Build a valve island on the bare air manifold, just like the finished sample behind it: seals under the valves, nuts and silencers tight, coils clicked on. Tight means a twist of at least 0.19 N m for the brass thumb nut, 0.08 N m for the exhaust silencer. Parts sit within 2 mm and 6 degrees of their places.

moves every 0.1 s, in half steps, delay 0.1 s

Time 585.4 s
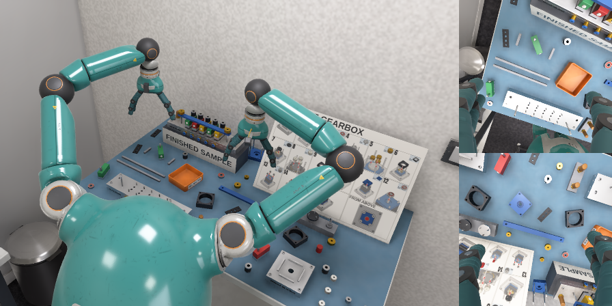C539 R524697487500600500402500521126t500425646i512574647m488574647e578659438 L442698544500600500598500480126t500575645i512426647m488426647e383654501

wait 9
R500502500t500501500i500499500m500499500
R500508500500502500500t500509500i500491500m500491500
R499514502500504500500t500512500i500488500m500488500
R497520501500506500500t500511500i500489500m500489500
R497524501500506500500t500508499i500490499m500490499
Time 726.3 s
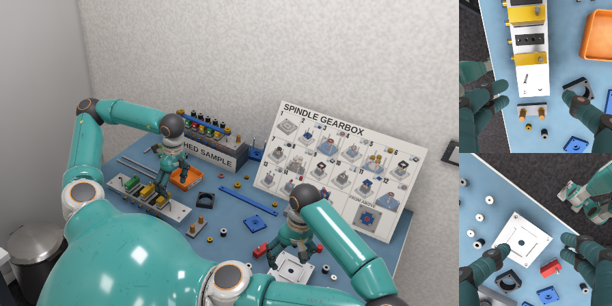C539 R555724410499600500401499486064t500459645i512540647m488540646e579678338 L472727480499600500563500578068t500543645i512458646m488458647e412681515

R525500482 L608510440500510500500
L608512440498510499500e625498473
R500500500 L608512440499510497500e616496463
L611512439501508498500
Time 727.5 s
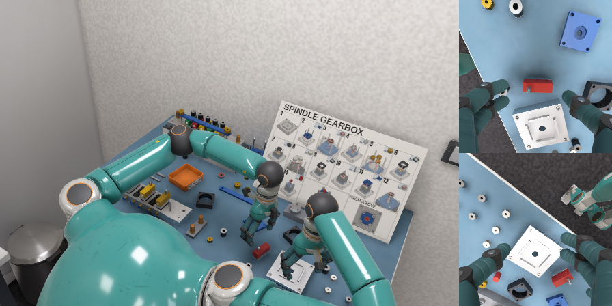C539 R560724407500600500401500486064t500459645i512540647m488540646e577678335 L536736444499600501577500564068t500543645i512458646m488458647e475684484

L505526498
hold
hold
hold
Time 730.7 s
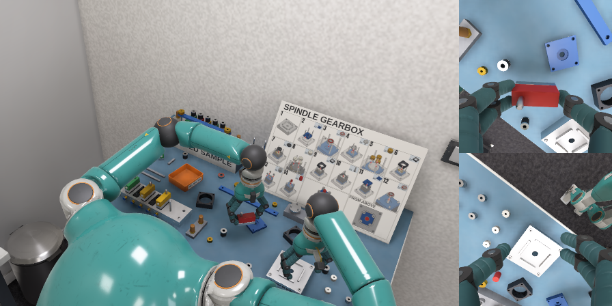C539 R559724407500600500401500486064t500459645i512540647m488540646e577678334 L522732462501600499599500515051t500534645i512466647m488466646e461684499

L409482582502584501500
L404486578501582503500e393486546
L398486571501582503500e386482538
L397486564500584500500e384498531
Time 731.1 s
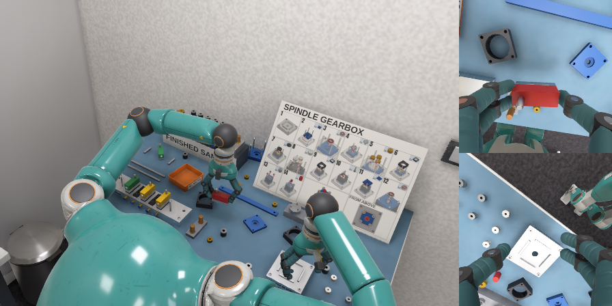C539 R560724407500600500401500486064t500459645i512540647m488540646e577678334 L502728480501600500589500455051t500534645i512466647m488466646e439684511

L393488558499584502500
L389486552501584503500e377498511
L390486544501580503500e376484498
L395488536499574502500e383492490
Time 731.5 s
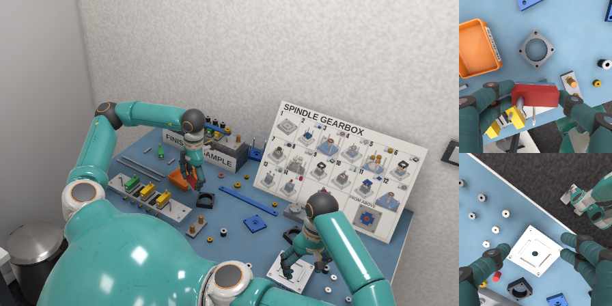C539 R560724407500600500401500486064t500459645i512540647m488540646e577678334 L478726492500600500546500411051t500534645i512466647m488466646e413684516

L414492526499562502500e404502487
L423496521500556500500
L415500518500560500500
L403500517500566500500
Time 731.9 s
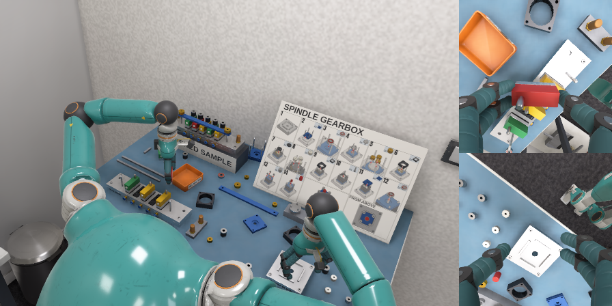C539 R560724407500600500401500486064t500459645i512540647m488540646e577678334 L456724498501600500495500400051t500534645i512466647m488466646e385684511

L409504513499562502500
L423512510501552503500
L439528506500542500500
L454542503500534500500
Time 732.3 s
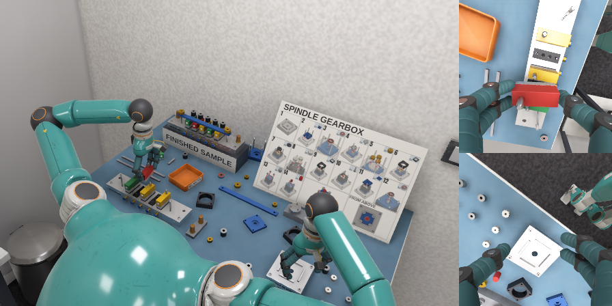C539 R559724407500600500401500486064t500459645i512540647m488540646e577678334 L440726500500600500460501408051t500534645i512466647m488466646e369683503

L471556503500522500500
L488562502
L497540501
L500514500
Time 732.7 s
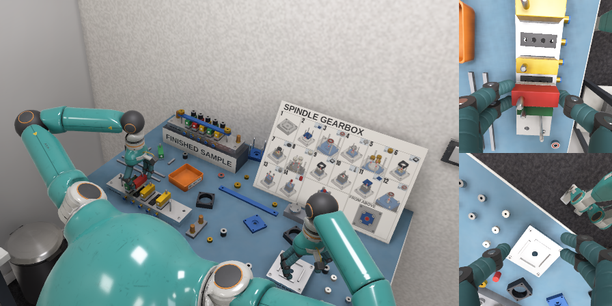C539 R559724407500600500401500486064t500459645i512540647m488540646e577678334 L435738500500600500448500415051t500534645i512466647m488466646e360683497

hold
hold
L500502500
L500506500
L500510500
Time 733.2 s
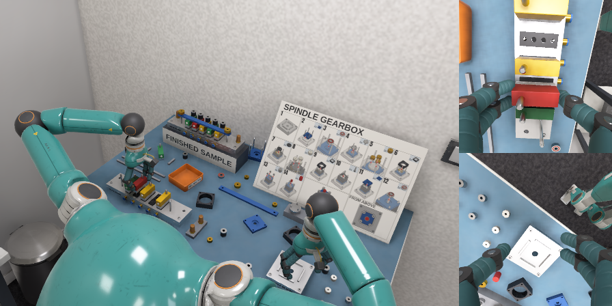C539 R559724407500600500401500486064t500459645i512540647m488540646e577678334 L435739500501600500448500414051t500534645i512466647m488466646e360683497

L501512498
L501510498
L500508500
L500510500
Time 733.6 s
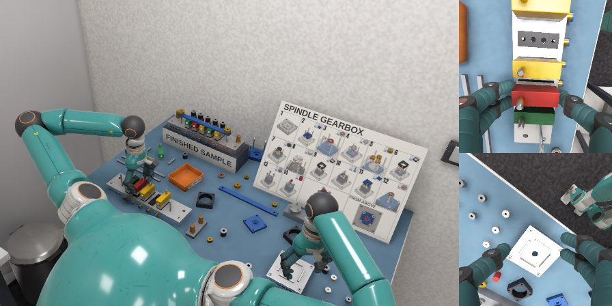C539 R559724407500600500401500486064t500459645i512540647m488540646e577678334 L435741500501600500448500414051t500534645i512466647m488466646e360684497

L500510500
L500510500
L500508500
L500500500
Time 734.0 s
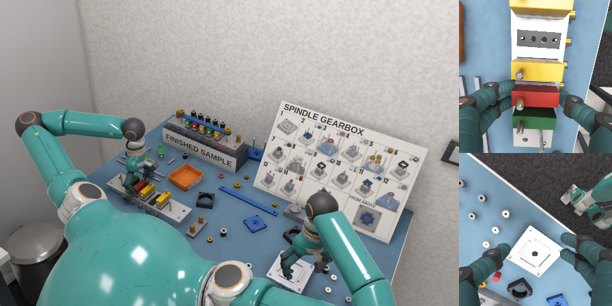C539 R559724407500600500401500486064t500459645i512540647m488540646e577678334 L435743500501600500448500414051t500534645i512466647m488466646e360684497

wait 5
Lt500489498m500508499
Lt500495499i500504499m500504499
Lt500501500i500499500m500499500
Lt500502500i500498500m500498500
Lt500503500i500497500m500497500
Lt500503500i500496500m500496500
Lt500504500i500496500m500496500
hold
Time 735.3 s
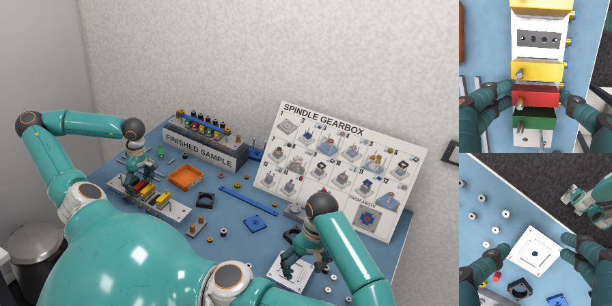C539 R559724407500600500401500486064t500459645i512540647m488540646e577678334 L435743500501600500448500414058t500538645i512462647m488462646e360684497

hold
hold
hold
L500478500
L500446500t500501500m500499500
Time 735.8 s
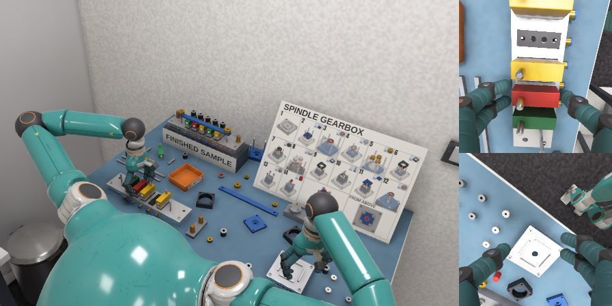C539 R559724407500600500401500486064t500459645i512540647m488540646e577678334 L435743500501600500448500414063t500540645i512460647m488461646e360684497

L501424503t500503500i500497500m500497500
L501422507500498500500
L505442526499492502500
L508468549499482502500
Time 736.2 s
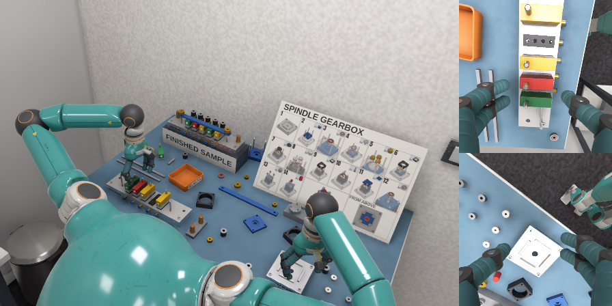C539 R559724407500600500401500486064t500459645i512540647m488540646e577678334 L435729501501600500449501414066t500542645i512459647m488459646e361682497

L514492577500472500500
L517510604500462500500
L519520620500456500500e540524533
L521524625502454501500e547520534
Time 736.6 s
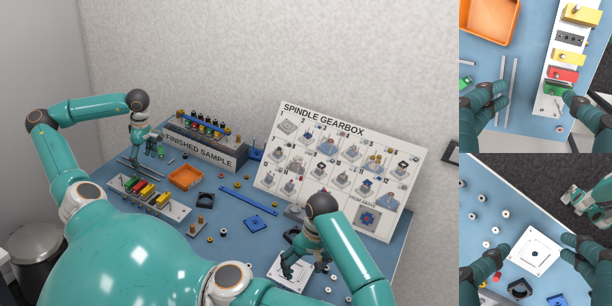C539 R559724407500600500401500486064t500459645i512540647m488540646e577678334 L438726519500600499471499404068t500543645i512458647m488458646e369686504

L523524626502454501500
L522522627502452501500
L520524616502456501500
L517524597504464501500
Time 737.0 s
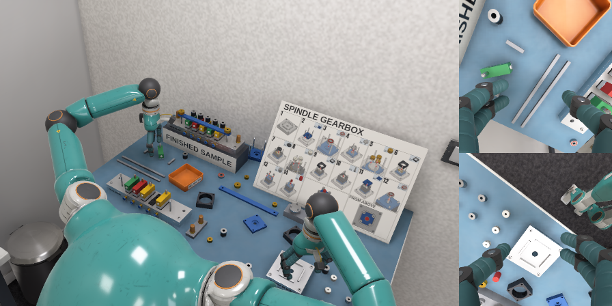C539 R559724407500600500401500486064t500459645i512540647m488540646e577678334 L443731546500600499505499400068t500543645i512458647m488458646e382692512

L512530567504476501500
L505542536504486501500
L502538516
L500518504
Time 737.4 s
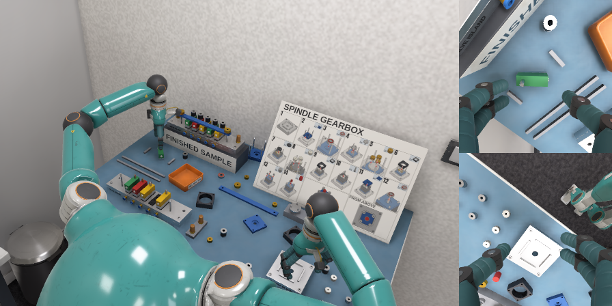C539 R560724407500600500401500486064t500459645i512540647m488540646e577678334 L445739558499600499521500402068t500543645i512458647m488458646e388695514

hold
L500500500501500498500
hold
hold
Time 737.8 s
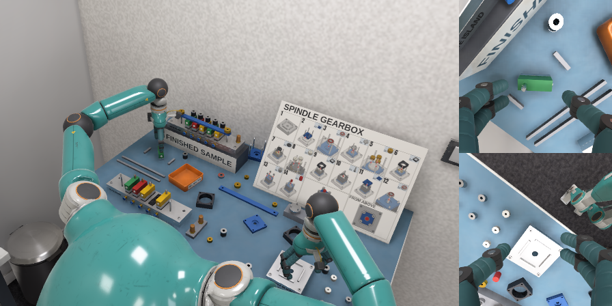C539 R559724407500600500401500486064t500459645i512540647m488540646e577678334 L445740559500600500521500402068t500543645i512458647m488458646e387695514

L500508500
L498524499
L497534501
L499534502
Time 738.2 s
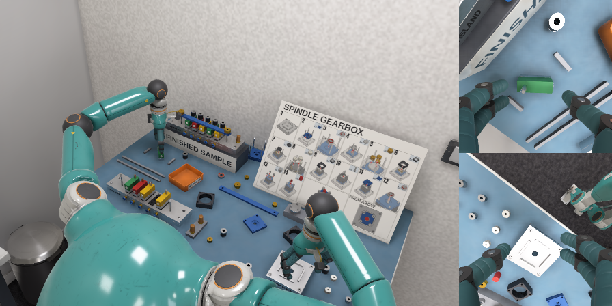C539 R560724407500600500401500486064t500459645i512540647m488540646e577678334 L445742559500600500521500402068t500543645i512458647m488458646e387696514

L500534500
L500532500
L500524500
hold
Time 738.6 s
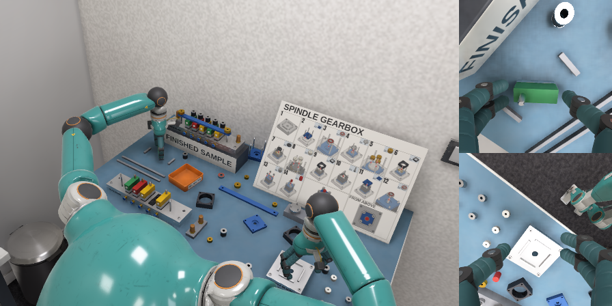C539 R559724407500600500401500486064t500459645i512540647m488540646e577678334 L444750559500600500521500402068t500543645i512458647m488458646e386699514

hold
Lt500499500i500501500m500501500
Lt500495500i500505500m500505500
hold
Lt500495500i500505500m500505500
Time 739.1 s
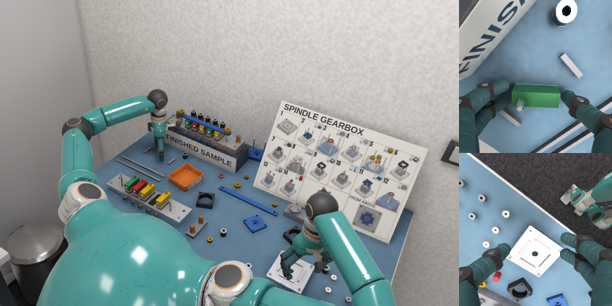C539 R559724407500600500401500486064t500459645i512540647m488540646e577678334 L445751559500600500521500402061t500540645i512461647m488461646e386699514

Lt500495500i500505500m500505500
Lt500495500i500505500m500505500
Lt500495500i500505500m500505500
Lt500501500i500505500m500501500
Lt500497500i500502500m500502500
Lt500492499i500505499m500505499
Lt500487498i500507499m500508499
L499480497
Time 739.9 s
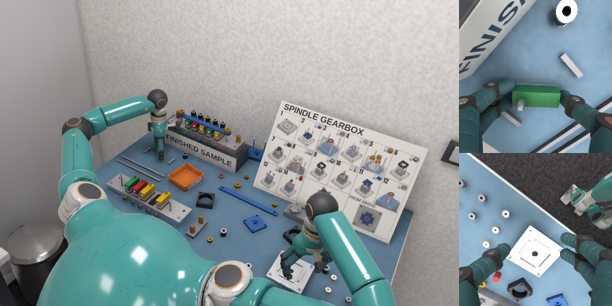C539 R559724407500600500401500486064t500459645i512540647m488540646e577678334 L445751559500600500521500402052t500535645i512466647m488466646e386699514

L500448494500502500500t500488498i500509499m500509499
L502432475501508498500i500510498
L504438448500516500500m500510498
L504450420499526502500
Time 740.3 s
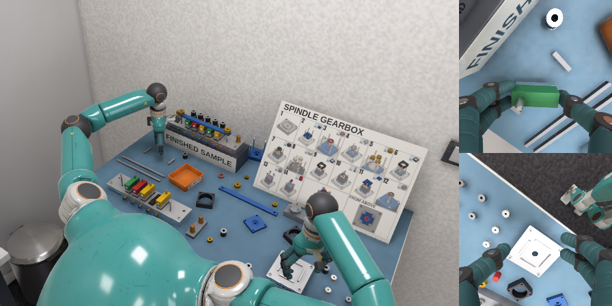C539 R560724407500600500401500486064t500459645i512540647m488540646e577678335 L445740555500600501517500401051t500534645i512466647m488466647e384695513

L507454397500534500500
L509458381498538499500e467470480
L507462376497540501500
L507464376497540501500
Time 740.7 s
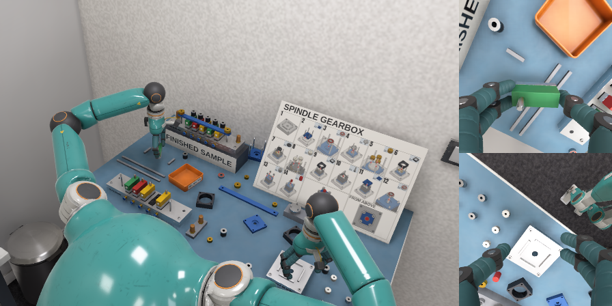C539 R559724407500600500401500486064t500459645i512540647m488540646e577679335 L446731532500600501491501400051t500534646i512466647m488466646e377689509

L509466376498540499500
L509476385498536499500
L507488402497532501500
L507500419497526501500
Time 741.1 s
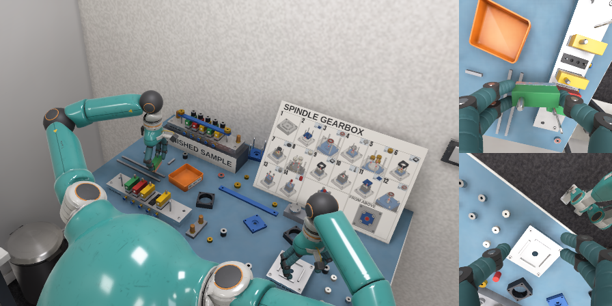C539 R559724407500600500401500486064t500459645i512540647m488540646e577679335 L448725510500600501467501406051t500534646i512466647m488467646e376687508

L505510433497522501500
L505524446497518501500
L504538458498512499500
L502550473498508499500
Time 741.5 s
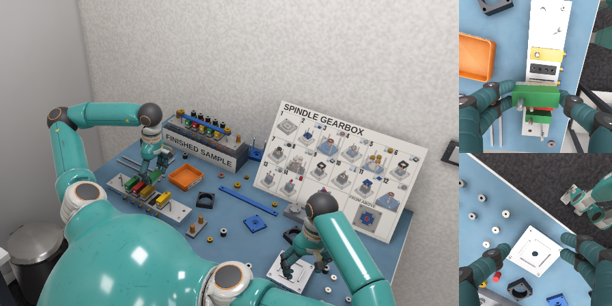C539 R559724407500600500401500486064t500459645i512540647m488540646e577679335 L449727495500600501451500413051t500534646i512466647m488467646e379687509

L503560488e493516501
L501546496
L500522500500500500500
hold
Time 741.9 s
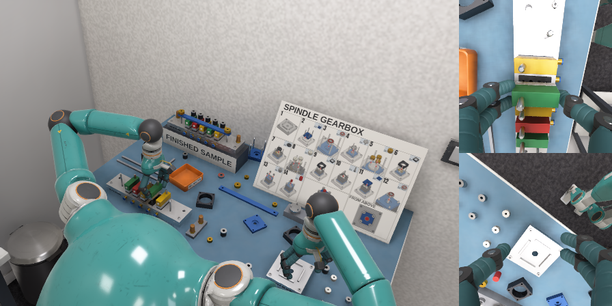C539 R559724407500600500401500486064t500459645i512540647m488540646e577678334 L449738491500600500448500415051t500534646i512466647m488467646e378690510

hold
hold
L500502500
L502508501
L502510501500502500500
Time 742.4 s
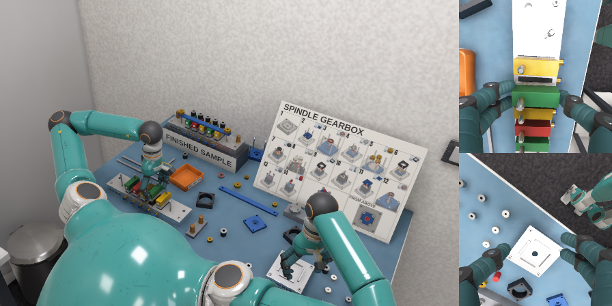C539 R559724407500600500401500486064t500459645i512540647m488540646e577678334 L449739491500600500448500415051t500534646i512466647m488467646e378691510

L502510501
L500510500
L500510500
L500510500
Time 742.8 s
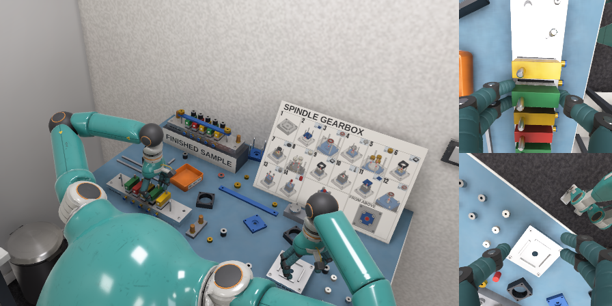C539 R559724407500600500401500486064t500459645i512540647m488540646e577678334 L450741491500600500447500415051t500534646i512466647m488467646e378692510

L500510500
L500510500
hold
L500500500
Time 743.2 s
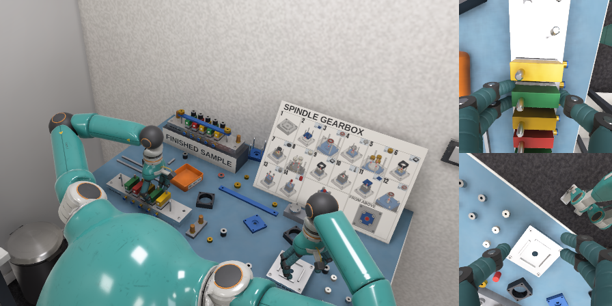C539 R559724407500600500401500486064t500459645i512540647m488540646e577678334 L450743491500600500447500415051t500534646i512467646m488467646e378693510

hold
hold
L500500500
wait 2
Lt500490498i500507499m500507499
Lt500496500i500503500m500503500
Lt500501500i500499500m500499500
Lt500502500i500498500m500498500
Lt500503500i500497500m500497500
Lt500504500i500496500m500496500
Lt500505500i500496500m500496500
Lt500503500
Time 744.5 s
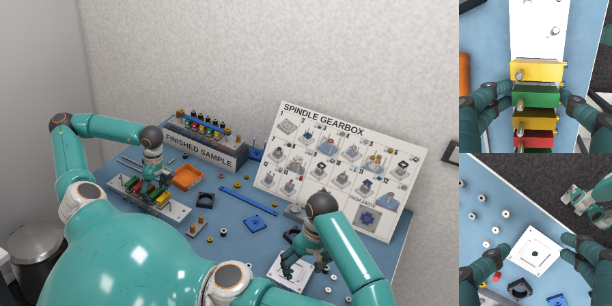C539 R559724407500600500401500486064t500459645i512540647m488540646e577678334 L450743491500600500447500415059t500539646i512462647m488463647e378693510

hold
hold
L500496500
L500472500
L500442500t500497500i500503500m500503500
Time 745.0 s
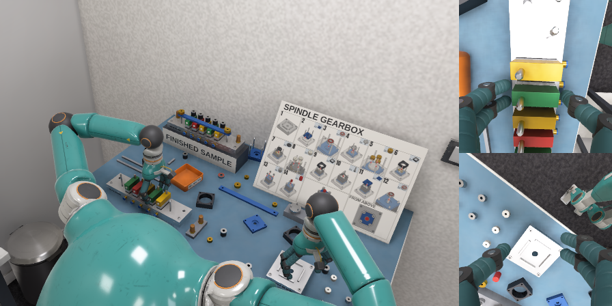C539 R559724407500600500401500486064t500459645i512540647m488540646e577678334 L449742491500600500447500415063t500541646i512461647m488461646e378692510

L503426499500498500500t500488500i500512500m500512500
L506426496500494500500t500488500
L520444489499484502500t500488500i500512500m500512500
L533468481499470502500t500488500i500512500m500512500
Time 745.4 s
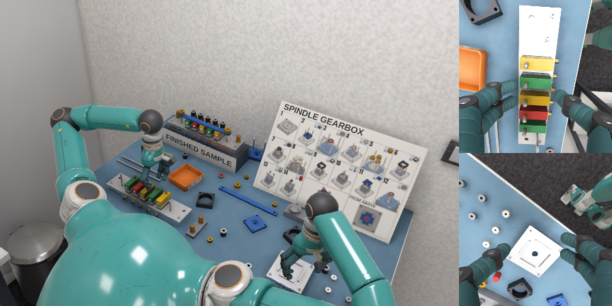C539 R559724407500600500401500486064t500459645i512540647m488540646e577678334 L451727490500600500450500413043t500531646i512470647m488470647e380688510

L552492473500452500500t500496499i500503499m500503499
L570506466500438500500t500487496i500510498m500510498e584490521
L578516460500432500500t500498500i500502500m500502500
L581520459500428500500t500489497i500509498m500508498
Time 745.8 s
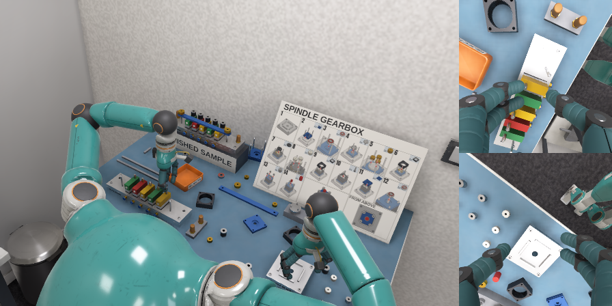C539 R559724407500600500401500486064t500459645i512540647m488540646e577678335 L463726484499600500486500401022t500519644i512480646m488480646e395686515

L579524458501426498500t500502502i500500501m500500501
L579526458501426498500t500495499i500505499m500504499
L574528461501432498500t500504502i500498501m500499501
L565530466501440498500m500499501e570496492
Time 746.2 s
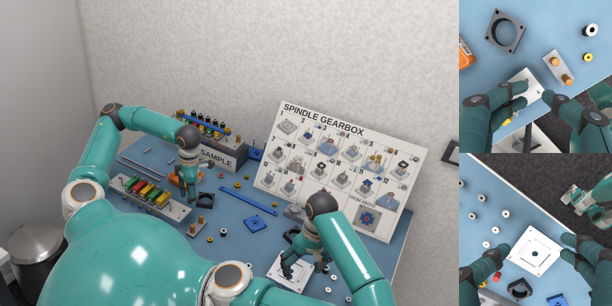C539 R559724407500600500401500486064t500459645i512540647m488540646e577678335 L482732474499600500545501410015t500516644i512484646m488483645e422685516

L546534477501458498500
L527538487500476500500
L511530494498490499500
hold
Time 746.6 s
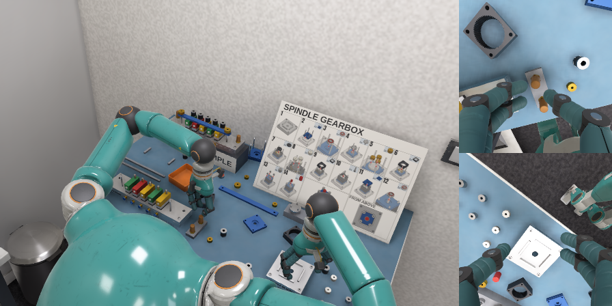C539 R559724407500600500401500486064t500459645i512540647m488540646e577678335 L489739471499600500562501422020t500519646i512482646m488482647e430686514

hold
hold
L500516500
L502530501
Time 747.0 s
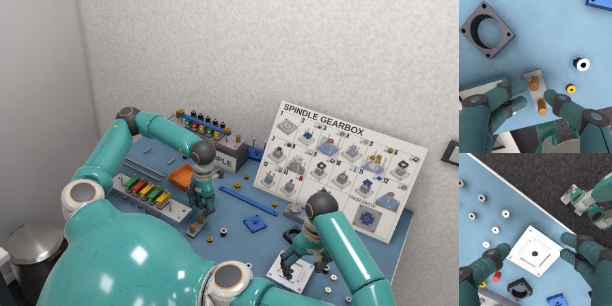C539 R559724407500600500401500486064t500459645i512540647m488540646e577678334 L489739471500600500563500422020t500519646i512482646m488482647e430687515

L502536501
L500532500
L498520499
L500506500
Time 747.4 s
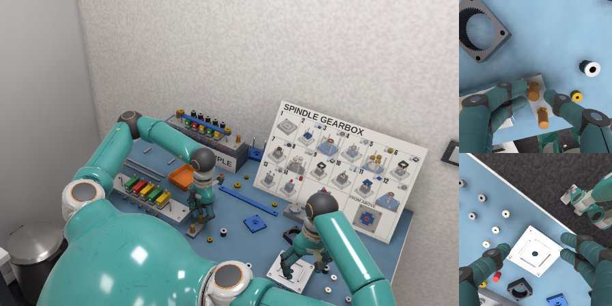C539 R559724407500600500401500486064t500459645i512540647m488540646e577678334 L489747471500600500562500422020t500519646i512482646m488482647e430691515

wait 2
Lt500495500i500504500m500505500
hold
Lt500495500i500504500m500505500
Lt500495500i500504500m500505500
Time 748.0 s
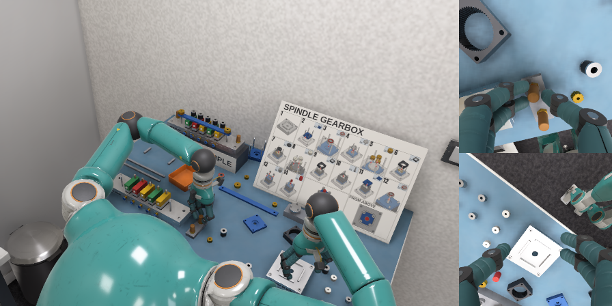C539 R559724407500600500401500486064t500459645i512540647m488540646e577678334 L489747471500600500562500422012t500514646i512485646m488486647e430692515

Lt500495500i500504500m500505500
Lt500495500i500504500m500505500
Lt500500499i500505500m500500499
Lt500497498i500501499m500503498
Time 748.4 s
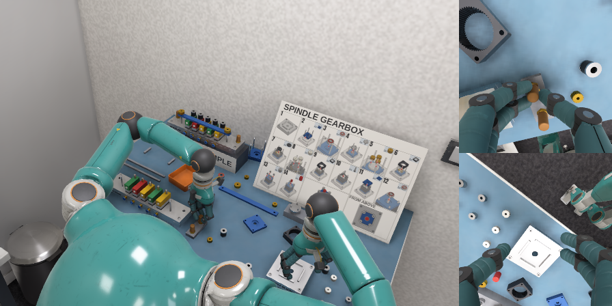C539 R559724407500600500401500486064t500459645i512540647m488540646e577678334 L489747471500600500562500422006t500512646i512488647m488488647e430691515

Lt500492496i500504498m500506497
Lt500490496m500507498
L499482502i500505498
L499450504500498500500t500493497
